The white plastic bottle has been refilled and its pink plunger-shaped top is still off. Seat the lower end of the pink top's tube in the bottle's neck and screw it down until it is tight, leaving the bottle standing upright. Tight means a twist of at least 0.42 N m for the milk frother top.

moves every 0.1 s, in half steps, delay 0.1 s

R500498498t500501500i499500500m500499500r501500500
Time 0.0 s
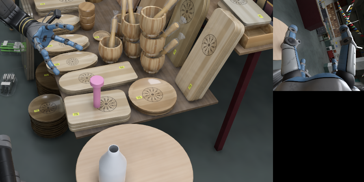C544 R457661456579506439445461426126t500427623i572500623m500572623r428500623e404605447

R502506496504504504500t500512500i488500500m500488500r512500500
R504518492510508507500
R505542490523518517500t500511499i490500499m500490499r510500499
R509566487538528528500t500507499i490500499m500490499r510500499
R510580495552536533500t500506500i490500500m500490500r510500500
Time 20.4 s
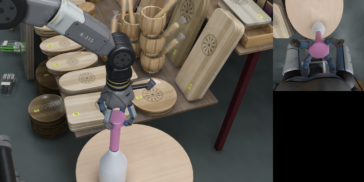C544 R499682411501600500454500411045t500473622i529500622m500531622r471500622e442589397

R500498498t500501500i499500500m500499500r501500500
Rt500498500i502500500m500502500r498500500
Rt500496500i503500500m500503500r497500500
Rt500489500i510500500m500509500r490500500
Rt500475500i524500500m500524500r476500500
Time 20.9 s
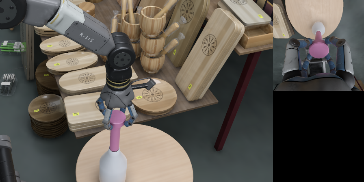C544 R499682411501600500453500411055t500467622i533500623m500535623r466500622e442589397

R498492498t500476501i524500500m500523500r474500500
R498482498i517500500m500516500r482500500
R498470498t500494500m500506500r493500500
R500460498
R498450498502500492500
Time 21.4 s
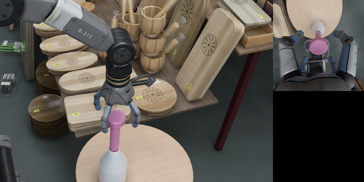C544 R499676411501600500453500411100t500444623i556500623m500557623r443500623e440586397

R494442498505500478500
R488438497508500466500
R480438495512500457500
R476442493512500455500
R472448492512500453500
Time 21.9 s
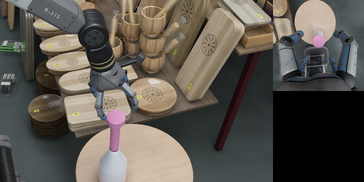C544 R496661411532594508457522412100t500444623i556500623m500557623r443500623e421572392

R473460491510500457500
R476470493508500466500
R482480495505500478500
hold
hold
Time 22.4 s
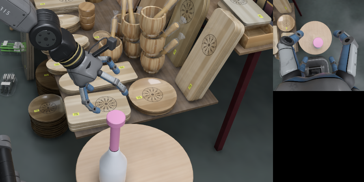C544 R491654409556582513465538414100t500444623i557500623m500557623r443500623e406566389

hold
hold
hold
R500500498
hold
hold
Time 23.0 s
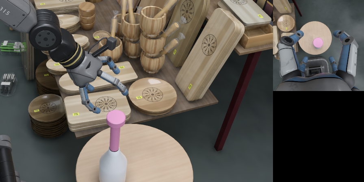C544 R492654409556582513465538414100t500444623i557500623m500557623r443500623e407566389

R500498500
hold
hold
hold
hold
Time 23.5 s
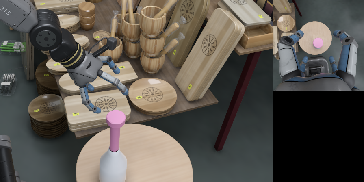C544 R492654410556582513465538414100t500444623i557500623m500557623r443500623e407566389

hold
hold
hold
hold
hold
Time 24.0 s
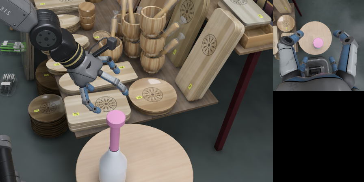C544 R492654410556582513465538414100t500444623i557500623m500557623r443500623e407566389

done
